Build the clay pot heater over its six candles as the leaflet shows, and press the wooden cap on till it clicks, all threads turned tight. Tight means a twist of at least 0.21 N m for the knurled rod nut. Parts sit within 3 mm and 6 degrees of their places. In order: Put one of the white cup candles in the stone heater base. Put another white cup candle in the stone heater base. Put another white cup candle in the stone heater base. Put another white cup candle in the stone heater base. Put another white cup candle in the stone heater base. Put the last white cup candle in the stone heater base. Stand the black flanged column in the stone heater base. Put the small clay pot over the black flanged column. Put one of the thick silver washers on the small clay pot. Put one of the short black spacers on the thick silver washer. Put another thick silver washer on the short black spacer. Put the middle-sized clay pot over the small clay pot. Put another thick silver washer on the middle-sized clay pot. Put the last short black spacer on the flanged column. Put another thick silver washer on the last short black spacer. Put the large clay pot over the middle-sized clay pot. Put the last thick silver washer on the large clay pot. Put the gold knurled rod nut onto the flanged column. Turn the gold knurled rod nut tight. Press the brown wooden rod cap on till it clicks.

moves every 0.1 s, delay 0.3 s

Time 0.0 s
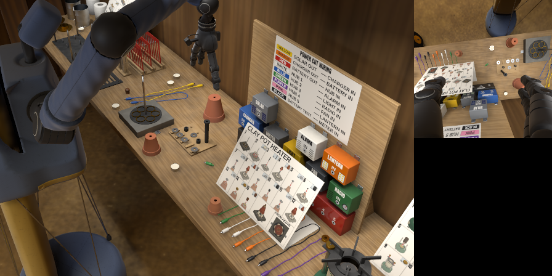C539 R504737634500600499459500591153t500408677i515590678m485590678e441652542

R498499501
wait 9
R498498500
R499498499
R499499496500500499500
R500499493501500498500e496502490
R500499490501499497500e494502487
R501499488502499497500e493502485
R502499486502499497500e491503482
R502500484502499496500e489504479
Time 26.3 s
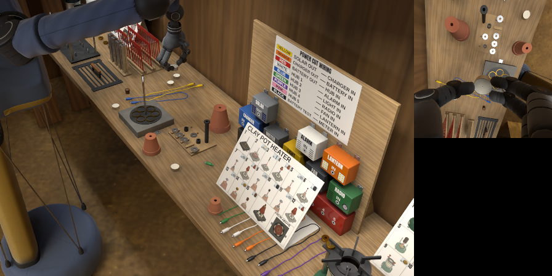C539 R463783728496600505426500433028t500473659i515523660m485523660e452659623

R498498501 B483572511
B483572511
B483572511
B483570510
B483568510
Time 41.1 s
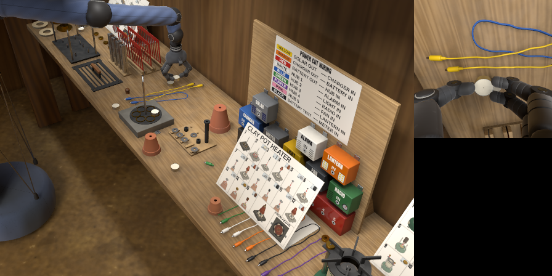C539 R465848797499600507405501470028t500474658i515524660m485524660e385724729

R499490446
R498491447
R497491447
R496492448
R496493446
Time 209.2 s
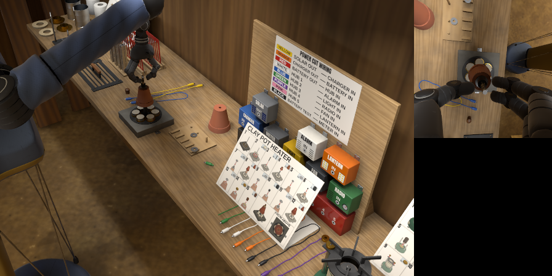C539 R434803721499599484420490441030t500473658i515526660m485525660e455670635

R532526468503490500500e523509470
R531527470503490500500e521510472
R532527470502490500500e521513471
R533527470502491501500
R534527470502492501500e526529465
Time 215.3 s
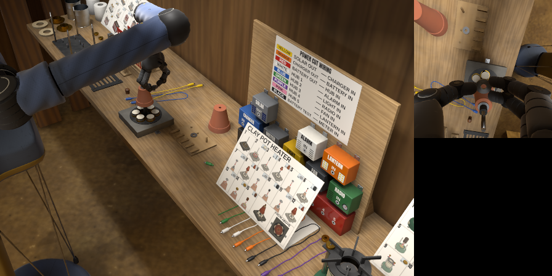C539 R444800713500600500422501438020t500478659i515519660m485521660e469675617

R484496515
R490500509500500500500
R494500504
hold
hold
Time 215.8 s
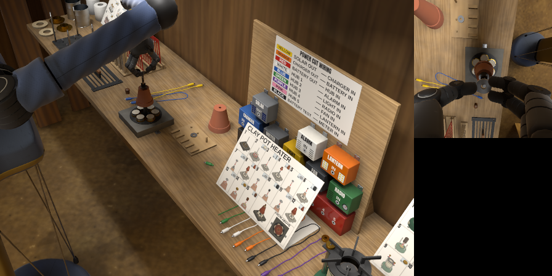C539 R433794724500600500417500444020t500478659i515519660m485521660e463673626

hold
R499502500
R499504500
R499505500
R498505500
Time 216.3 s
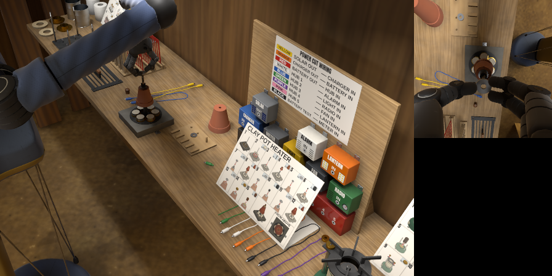C539 R432794725500600500418500443020t500478659i515519660m485521660e462674627

R498506500
R498507500
hold
hold
hold
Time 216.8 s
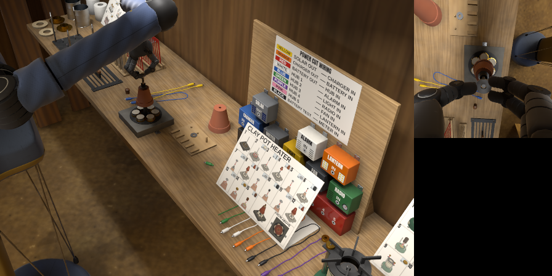C539 R432798725500600500418500443020t500478659i515519660m485521660e463676627

R498499500
R498500500
R498504500
R499509501
R499517501
R498521500
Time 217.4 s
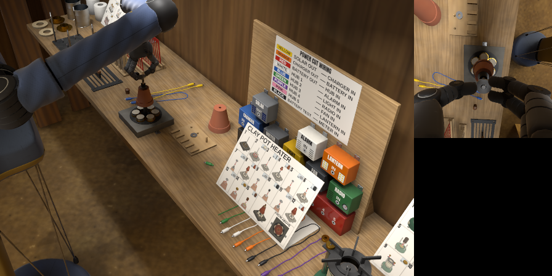C539 R432799724500600500418500443020t500478659i515519660m485521660e463677627

R498516500
R499508500e499504503
Re499501502
hold
R498499500
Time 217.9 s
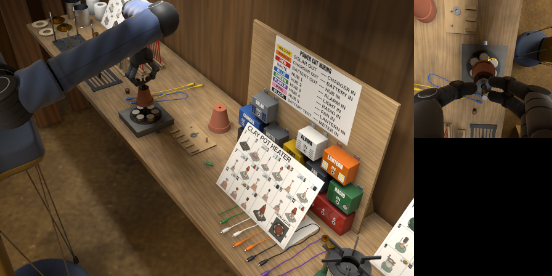C539 R432808725500600500417500443020t500478658i515519660m485521660e464682629

hold
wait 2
Rt500501499i500499500m500498499
Rt500501500i500499500m500499500
Rt500498500i500502500m500502500
Rt500497500i500503500m500503500
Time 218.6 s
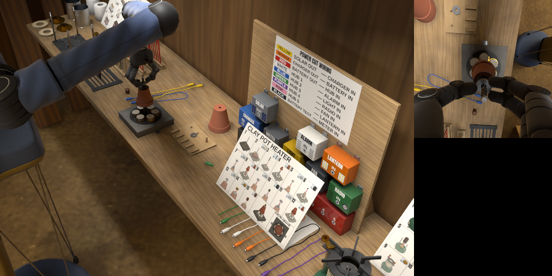C539 R432808725500600500418500443020t500478658i515519660m485521660e464682629

Rt500495500i500505500m500505500
Rt500492500i500509500m500508500
Rt500487503i500516505m500515505
Rt500485512i500522518m500521518
Rt500482517i500519516m500519516
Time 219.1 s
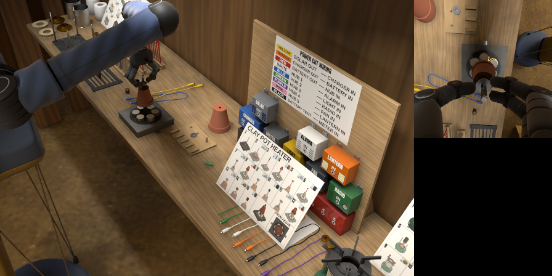C539 R432808725500600500418500443030t500472658i515524660m485525660e464682629

hold
Ri500505503m500504503
Rt500497502
Rt500500499
Rt500499500
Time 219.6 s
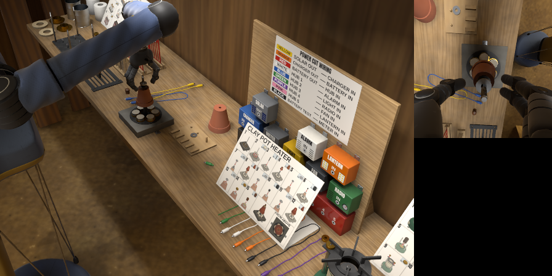C539 R432808725500600500418500443076t500451677i515548677m485549678e464682629

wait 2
R498497500
R498494500
R499490500
R499486500
R502486495
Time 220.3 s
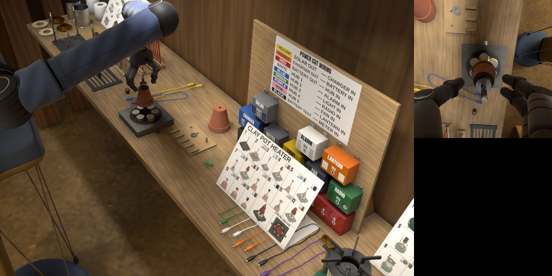C539 R432807725500600500418500443079t500449677i515550678m485549678e464681629

R509488485
R522494479
R535500479500499500500
R546507483e513504479
R550511489e510506485
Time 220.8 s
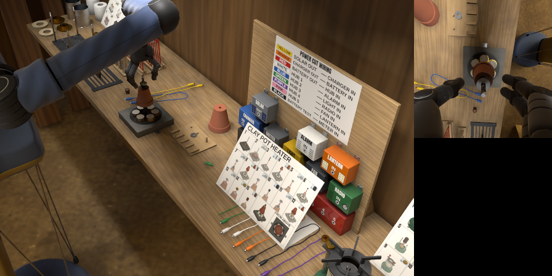C539 R435801721500600500418500443079t500449677i515550678m485549678e467678622

R549513495
R549514498
R550515499500499499500
R550514500
R551514500
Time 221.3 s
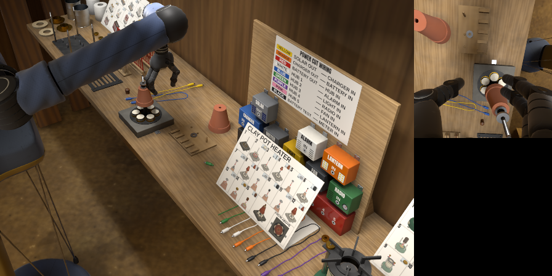C539 R461807714499600500418499443079t500449677i515550678m485549678e473681613

R550515500e501515505
R550515501e499516509
R551514502e498518511
R549514503e496520515
R547513503
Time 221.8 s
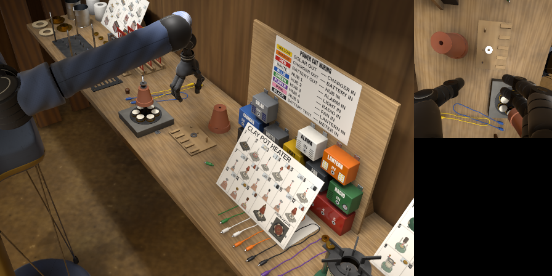C539 R490816714499600500419499442079t500449677i515550678m485549678e474688614

R541510503
R533508502
R524506502e495523514
R515503501e498521508
R506501500e497516508
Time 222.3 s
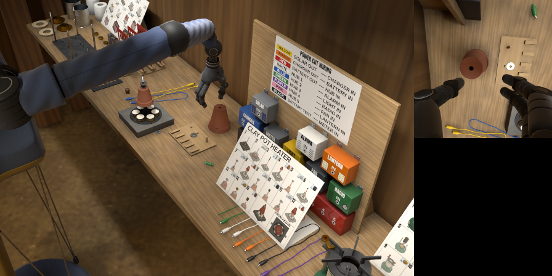C539 R515824715499600500419499442079t500449677i515550678m485549678e472697622

R501499500
hold
hold
R499511499
R500523498
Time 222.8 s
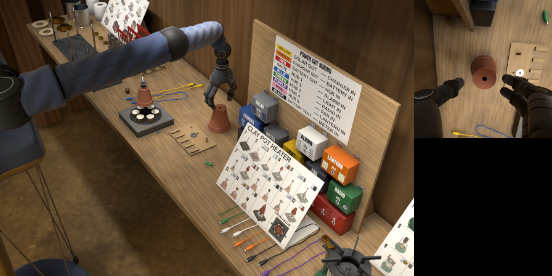C539 R522825715500600500419500442079t500449677i515550678m485549678e472702623

R499526499
R499517501
R498511500
R497506499
R497502499
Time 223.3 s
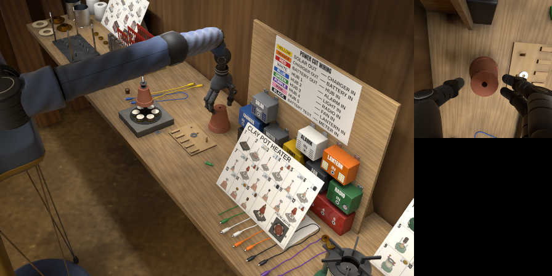C539 R522834715500600500419500442079t500449677i515550678m485549678e471708624

hold
R499499500
hold
Rt500504499i500496499m500496498
Rt500505497i500495497m500495496
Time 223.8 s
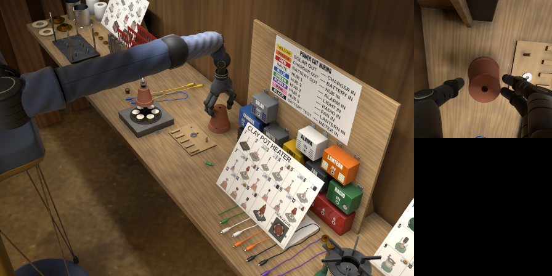C539 R522837715500600500419500442079t500449677i515550678m485549678e471710624

Rt500505496i500495496m500495495
Rt500505493i500494493m500495493
Rt500505493i500495493m500495493
Rt500505492i500500501m500500499
Rt500504494i500502503m500502503
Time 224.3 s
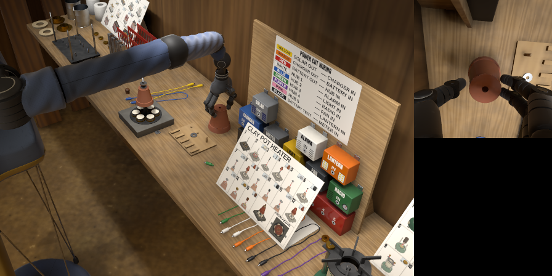C539 R522837715500600500419500442067t500454674i515544675m485544674e471710624

hold
Rt500501497
Rt500502502i500497499m500496498
Rt500508503i500490498m500490497
Rt500515501i500484497m500484496
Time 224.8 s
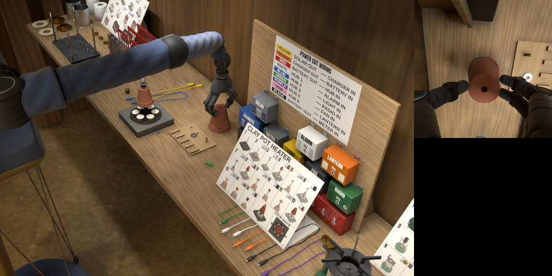C539 R522837715500600500419500442060t500461664i515544674m485543673e471710624

Rt500517498i500485497m500485497
R498497500t500516495i500486496m500485496
R498495500i500486496
R498492500
R497488500t500516494m500486496
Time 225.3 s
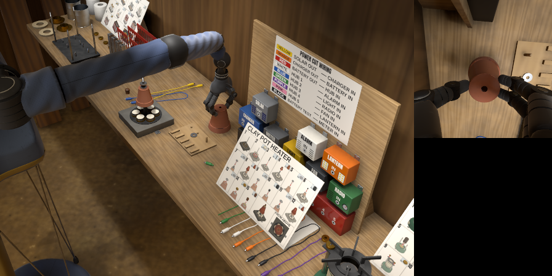C539 R522837715501600500419501442054t500463667i515540673m485540672e471709624

R490484500
R482480500
R474474501
R468467503499500501500
R463463504
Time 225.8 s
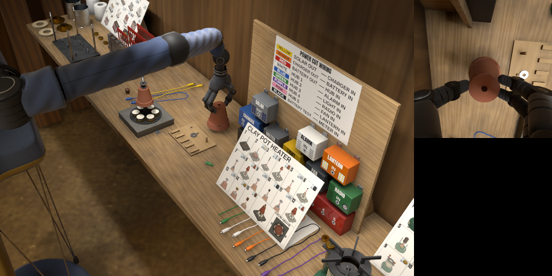C539 R519831715501600500419501442054t500463667i515540673m485539671e473705621

R460462505
R460460505e496476500
R460460505e495476501
R460460505499500502500e494478502
R461460505t500517493i500487497m500486497e493480503
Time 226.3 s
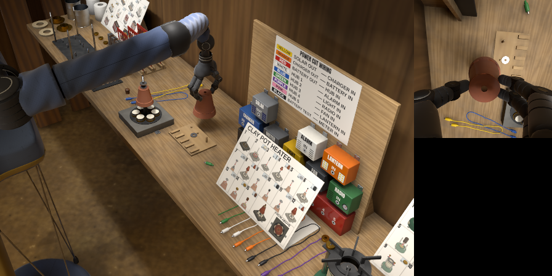C539 R500812717500600500419500442054t500463667i515540673m485539671e473691616

R460459506e488470506
R460461506499501501500e485466508
R459460506e486470507
R459461505499500502500e487476507
R459462506499500502500e481468509
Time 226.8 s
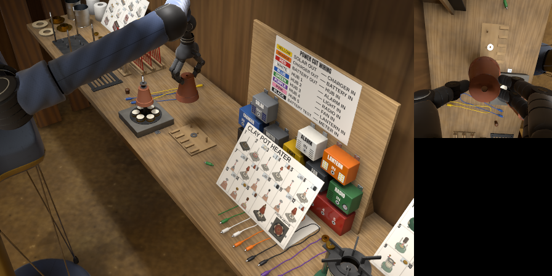C539 R479792720499600500418499442054t500464667i515540673m485540672e469674616

R459463506e480468510
R456466506499501501500e483477509
R453469506e481477510
R452477505499500502500e479476511
R453485505e484485512
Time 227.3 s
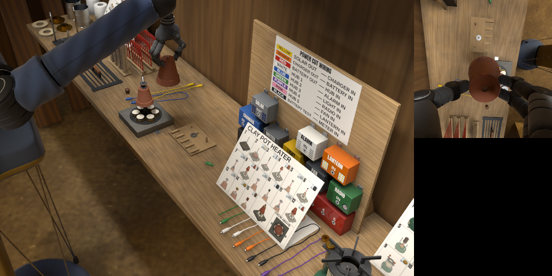C539 R458773723498600499418498443054t500464667i515540673m485540672e461657618

R460497503499500501500e492499512
R469504502499500501500e496505510
R479506502e498506508
R486505501
R492501500500500501500
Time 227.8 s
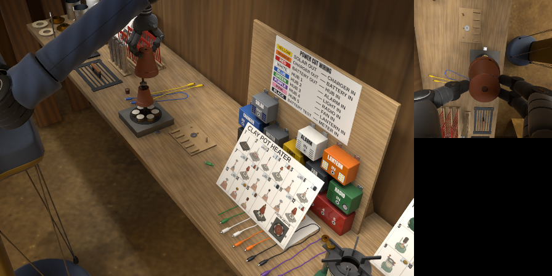C539 R436767725497600497418496443054t500464667i515540673m485540672e453650622

Rt500517492m500486497
R498498500
hold
hold
hold
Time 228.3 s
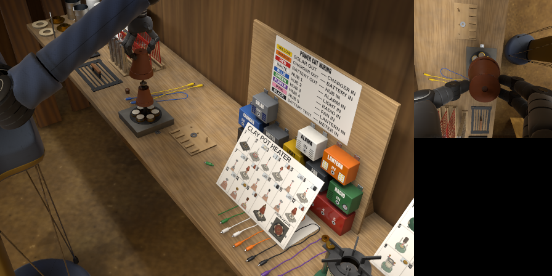C539 R433769725496600497418495443054t500464666i515540673m485540672e453651623

R498505500501500498500
R498513500502500497500
R499525500
R499534500
R499539500
R498538501e505523510
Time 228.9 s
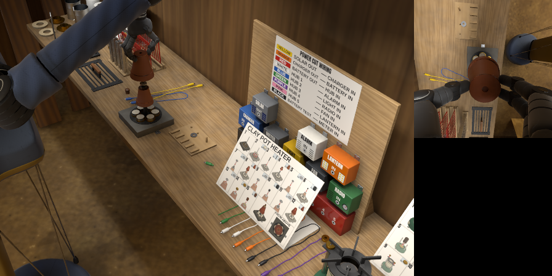C539 R432774725498600499418498443054t500464666i515541673m485540672e455654624

R498532500
R498525500
R498517499
R498511500
R498508500
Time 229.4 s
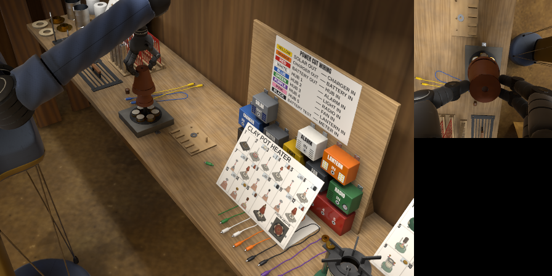C539 R433794725498600498418498443054t500465666i515541673m485540672e458666628

R499507500
R499508500
R498509500
R498513501
R498517500
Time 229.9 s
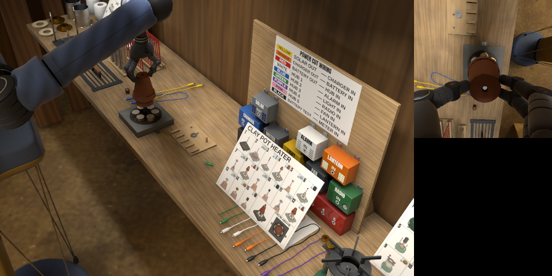C539 R433800725498600499418498443054t500465666i515541673m485540672e459670629

R498514500
R499507500
hold
hold
hold
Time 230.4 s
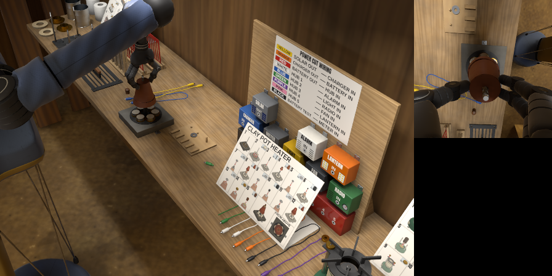C539 R433808725498600499418498443054t500465666i515541673m485540672e460675631

hold
R498499501t500513495i500490498m500489498
Rt500504499i500496500m500496500
Rt500499501i500501501m500501501
Rt500499503i500502503m500502503
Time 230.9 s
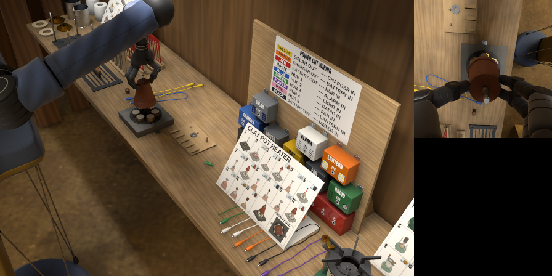C539 R433809725498600499418498443054t500465666i515541673m485541672e460675631

Rt500497506i500502504m500501504
Rt500497507i500503503m500502504
Rt500498506i500502502m500502503
Ri500500501
Rt500497502i500500501m500501501
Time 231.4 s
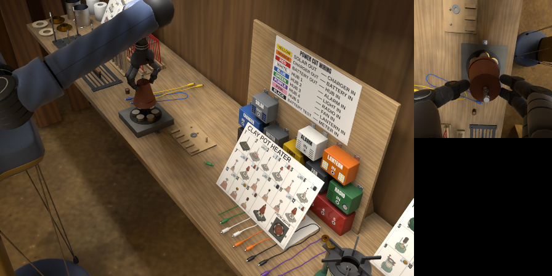C539 R433809725498600499418498443062t500460672i515545677m485544676e460675631

Rt500494501i500501500m500501500
Rt500494501m500501500
R499495500t500495501m500501500
R499491500i500501500m500501500
R498483500t500498500m500501500e496488499
